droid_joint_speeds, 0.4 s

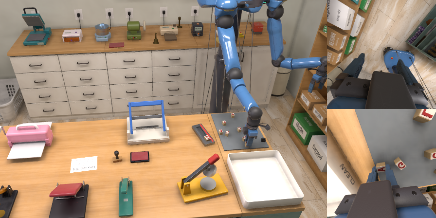R joints 14 40 45 0 -85 100, 637 -358 37, 0 0 -100, -91 42 0, 25. L joints 26 11 102 0 -114 -26, 451 395 101, 0 0 -100, 0 -100 0, 94. Torso joints 796. Base. Camera 1580 -1398 1266, -72 36 -60, 44 90 0

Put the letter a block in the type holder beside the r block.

[0.03, -0.08, 0.40, 0.00, -0.32, -0.13, 1.00, 0.00, 0.00, 0.00, 0.00, 0.00, 0.00, 0.00, 0.000, 0.000, 0.000, 0.000]
